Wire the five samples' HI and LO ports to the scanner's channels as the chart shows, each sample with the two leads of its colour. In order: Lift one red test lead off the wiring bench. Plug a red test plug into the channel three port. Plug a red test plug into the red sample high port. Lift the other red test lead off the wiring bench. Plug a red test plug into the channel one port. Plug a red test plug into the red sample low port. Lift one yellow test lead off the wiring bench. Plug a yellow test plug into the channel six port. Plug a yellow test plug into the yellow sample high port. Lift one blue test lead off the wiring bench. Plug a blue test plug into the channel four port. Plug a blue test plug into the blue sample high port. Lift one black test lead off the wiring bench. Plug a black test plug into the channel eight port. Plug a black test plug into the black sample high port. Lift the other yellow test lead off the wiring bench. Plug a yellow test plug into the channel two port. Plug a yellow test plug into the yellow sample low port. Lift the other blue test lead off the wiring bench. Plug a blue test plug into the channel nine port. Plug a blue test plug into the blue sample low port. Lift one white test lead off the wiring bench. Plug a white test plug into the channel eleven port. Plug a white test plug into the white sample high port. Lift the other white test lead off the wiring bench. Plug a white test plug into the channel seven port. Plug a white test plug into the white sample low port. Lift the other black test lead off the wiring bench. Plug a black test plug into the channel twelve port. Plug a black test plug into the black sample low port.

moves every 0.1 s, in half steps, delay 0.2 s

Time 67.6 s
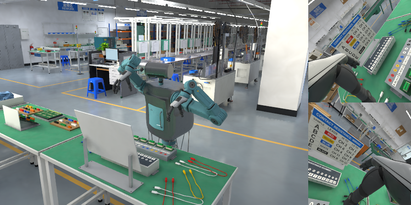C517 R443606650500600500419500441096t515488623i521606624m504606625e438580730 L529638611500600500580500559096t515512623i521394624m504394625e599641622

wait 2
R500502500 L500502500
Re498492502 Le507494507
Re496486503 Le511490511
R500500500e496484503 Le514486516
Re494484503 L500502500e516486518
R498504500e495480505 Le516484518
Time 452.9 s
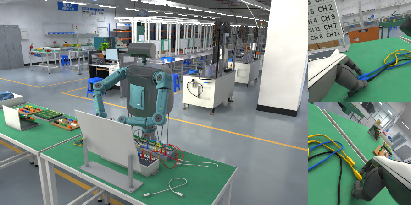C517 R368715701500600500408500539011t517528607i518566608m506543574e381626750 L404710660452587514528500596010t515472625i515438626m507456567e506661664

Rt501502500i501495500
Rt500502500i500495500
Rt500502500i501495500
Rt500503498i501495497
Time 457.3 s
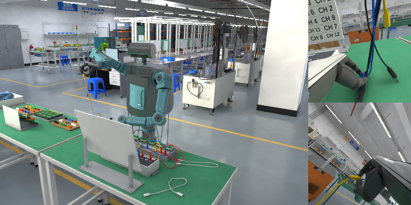C517 R371581670444568452448426456000t515535606i519556609m507545563e375556768 L403710660451586514528500596000t520463623i516442625m507455564e506661664

R500448500 Lm500500502
R500446498 Lm499500503
R500444500e513478512
R500442500e515476512 L504508500m500500502
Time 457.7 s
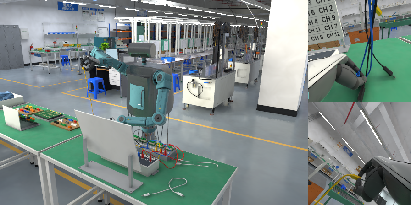C517 R371569671437557447456418464000t516535606i519556609m507545563e377553769 L403710660451586514527500596000t520462623i516446624m507456564e505661664

R500444500e513478512
R500446500e511482509
R500444500e511482507
R500446500e513482506
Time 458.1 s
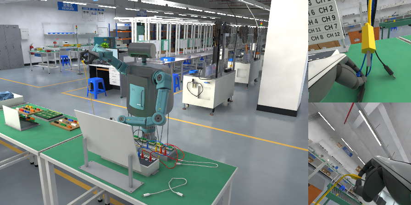C517 R371557671437557447456418463000t516535606i519556609m507545563e379549771 L403710660451586514528500596000t519462623i516446624m507456566e505661664

R500444500
R502446498500498500500
R500444498
R500452500
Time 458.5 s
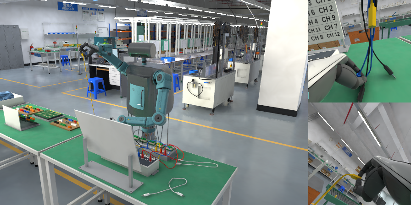C517 R371546671437557448456418463000t517535606i519556609m507545563e382545772 L403710660451586514527500596000t519462623i516446624m507456566e506661664

R500472502t506518489
L502508500
hold
hold
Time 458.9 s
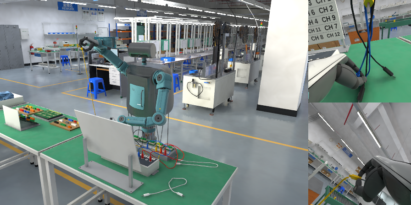C517 R371537670437558447456418463000t516535606i519556609m507545563e384543772 L404710660451586514527500596000t519461623i516446624m507456566e506661664

hold
R500498500
hold
hold
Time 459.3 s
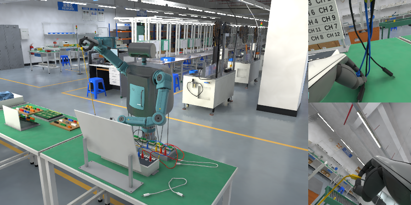C517 R371537671437557447457418463001t518535606i519556609m507545563e384543773 L403710660451586514528500596000t519462623i516446624m507456566e506661664

hold
hold
hold
hold
